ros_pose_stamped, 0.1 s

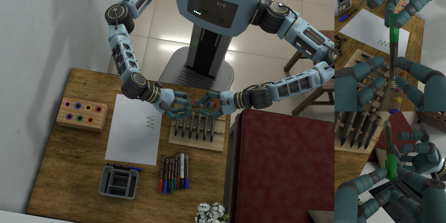R 531 90 221, -22 81 -54, -64 29 71, 10, tips 19 -11 128, 19 15 131, -19 4 127, -19 -4 127. L 469 137 174, 29 -76 -59, -77 -55 33, 16, tips 18 15 129, 19 -17 131, -19 -16 131, -19 16 131. Base. Camera 957 171 1235, -36 -13 -93, -44 90 4
right_pose: {position: {x: 0.5313, y: 0.0900, z: 0.2206}, orientation: {x: -0.357, y: 0.801, z: 0.475, w: 0.075}}
right_gripper: {position: 0.0098}
right_thumb: {thumb_x: 0.0189, thumb_y: -0.0110, thumb_z: 0.1285}
right_index: {index_x: 0.0186, index_y: 0.0150, index_z: 0.1308}
right_middle: {middle_x: -0.0186, middle_y: 0.0044, middle_z: 0.1267}
right_ring: {ring_x: -0.0186, ring_y: -0.0043, ring_z: 0.1267}
left_pose: {position: {x: 0.4685, y: 0.1366, z: 0.1736}, orientation: {x: 0.822, y: -0.342, z: 0.311, w: 0.331}}
left_gripper: {position: 0.0156}
left_thumb: {thumb_x: 0.0184, thumb_y: 0.0152, thumb_z: 0.1295}
left_index: {index_x: 0.0186, index_y: -0.0166, index_z: 0.1305}
left_middle: {middle_x: -0.0186, middle_y: -0.0163, middle_z: 0.1306}
left_ring: {ring_x: -0.0186, ring_y: 0.0159, ring_z: 0.1306}
base: {forward: 0.0000, left: 0.0000, turn_left: 0.000}

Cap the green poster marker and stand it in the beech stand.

right_pose: {position: {x: 0.5509, y: 0.0409, z: 0.2263}, orientation: {x: -0.328, y: 0.833, z: 0.433, w: 0.105}}
right_gripper: {position: 0.0000}
right_thumb: {thumb_x: 0.0188, thumb_y: 0.0252, thumb_z: 0.1001}
right_index: {index_x: 0.0186, index_y: -0.0369, index_z: 0.0764}
right_middle: {middle_x: -0.0186, middle_y: -0.0360, middle_z: 0.0815}
right_ring: {ring_x: -0.0186, ring_y: 0.0364, ring_z: 0.0815}
left_pose: {position: {x: 0.4654, y: 0.1576, z: 0.1715}, orientation: {x: 0.854, y: -0.296, z: 0.285, w: 0.320}}
left_gripper: {position: 0.0199}
left_thumb: {thumb_x: 0.0183, thumb_y: 0.0182, thumb_z: 0.1305}
left_index: {index_x: 0.0186, index_y: -0.0183, index_z: 0.1305}
left_middle: {middle_x: -0.0186, middle_y: -0.0193, middle_z: 0.1306}
left_ring: {ring_x: -0.0186, ring_y: 0.0189, ring_z: 0.1306}
